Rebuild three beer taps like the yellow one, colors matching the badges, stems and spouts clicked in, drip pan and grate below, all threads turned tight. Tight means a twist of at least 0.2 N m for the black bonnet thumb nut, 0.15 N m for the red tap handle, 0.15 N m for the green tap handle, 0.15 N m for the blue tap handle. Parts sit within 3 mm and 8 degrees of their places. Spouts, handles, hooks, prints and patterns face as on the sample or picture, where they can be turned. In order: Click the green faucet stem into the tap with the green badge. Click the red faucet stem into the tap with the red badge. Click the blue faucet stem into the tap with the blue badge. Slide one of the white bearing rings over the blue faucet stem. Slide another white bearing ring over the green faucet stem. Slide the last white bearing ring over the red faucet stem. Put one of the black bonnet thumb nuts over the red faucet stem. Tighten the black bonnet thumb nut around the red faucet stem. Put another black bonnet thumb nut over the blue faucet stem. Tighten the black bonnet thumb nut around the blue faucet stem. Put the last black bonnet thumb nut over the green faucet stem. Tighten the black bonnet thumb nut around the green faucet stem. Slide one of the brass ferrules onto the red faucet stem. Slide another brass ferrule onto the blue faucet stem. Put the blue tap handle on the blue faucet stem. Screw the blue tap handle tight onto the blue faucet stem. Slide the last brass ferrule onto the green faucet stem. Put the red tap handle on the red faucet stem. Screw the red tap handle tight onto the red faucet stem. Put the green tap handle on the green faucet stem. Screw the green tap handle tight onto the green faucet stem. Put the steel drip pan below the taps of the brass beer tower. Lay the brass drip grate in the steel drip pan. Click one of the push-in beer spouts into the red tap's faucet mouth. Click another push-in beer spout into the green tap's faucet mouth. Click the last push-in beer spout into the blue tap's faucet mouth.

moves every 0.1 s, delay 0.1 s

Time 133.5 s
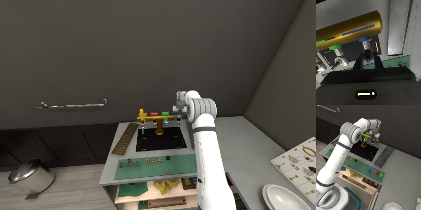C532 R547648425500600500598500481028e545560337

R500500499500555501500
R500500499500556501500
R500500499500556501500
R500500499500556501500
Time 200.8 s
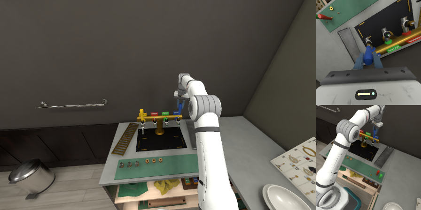C532 R547616425500600499404501529026e545554332

hold
R500500499501500500500
hold
R500499500
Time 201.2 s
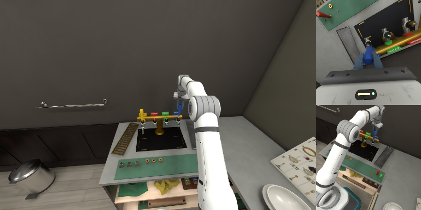C532 R547617425500600500404500528026e545555333

R500500500
R500504500
R501508499
R501511499
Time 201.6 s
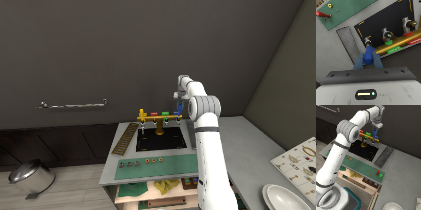C532 R547619425500600499404500528026e545555333

R500510499
R500509499
R500507500
R500504500
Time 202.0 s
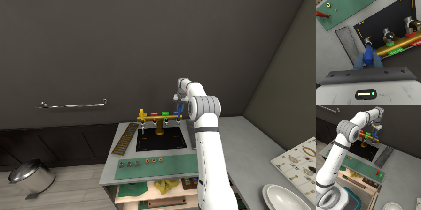C532 R547623425500600499404500528026e545555333

hold
hold
R500501500500524501500
R500501500500548500500
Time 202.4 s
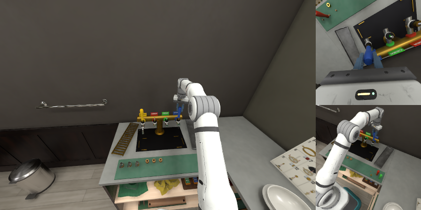C532 R547623425500600499408501540026e545555333

R500501500500558500500
R500501500501559500500
R500501500501559500500
R500501500500559500500
